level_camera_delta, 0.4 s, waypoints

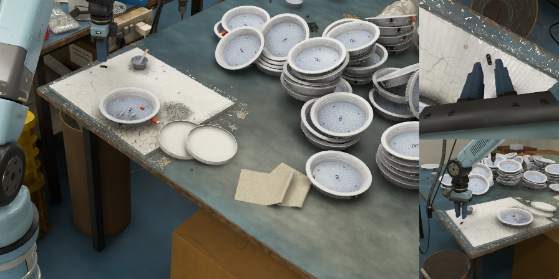R -269 1015 1612, -1 100 -1, 9 1 100, 22. Camera 1060, 4 64 77, 100 -7 0

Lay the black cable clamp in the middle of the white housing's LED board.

R500533498501499499500
